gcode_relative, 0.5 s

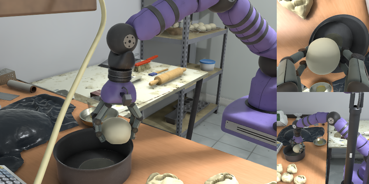R 242 607 104, 2 8 -100, 45 89 9, 64, tips 19 -40 147, 18 40 147, -18 38 147, -18 -40 147. Camera -262 1045 468, 65 -68 -35, -72 -70 1

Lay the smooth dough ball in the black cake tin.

G91 G1 X23.2 Y45.6 Z-70.3 A1.3 B-0.3 C-1.1 S48.9
